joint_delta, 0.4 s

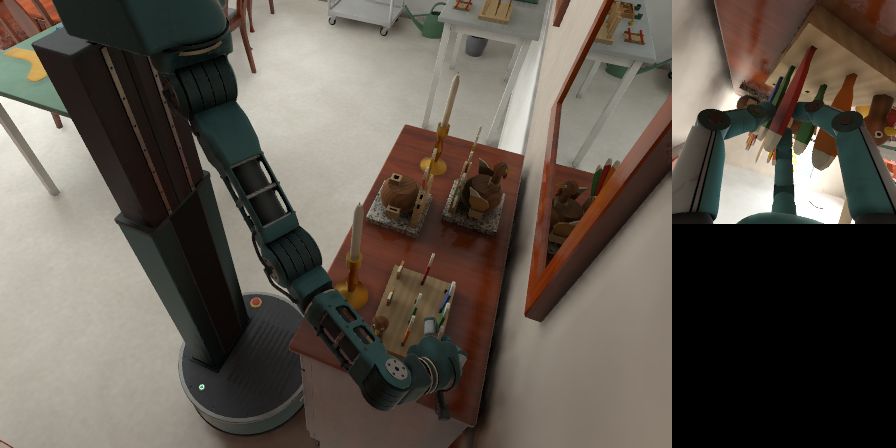R joints 29 45 44 61 -75 161, 604 -72 108, -3 79 -61, -100 -2 2, 20, tips 0 -19 152, 14 8 153, -17 10 152. Torso joints 775. Base. Camera 546 -511 899, -24 61 -76, 92 40 3

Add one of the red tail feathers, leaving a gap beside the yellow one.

R500500500500500500487t500506500i493496500m506497500 B500500500
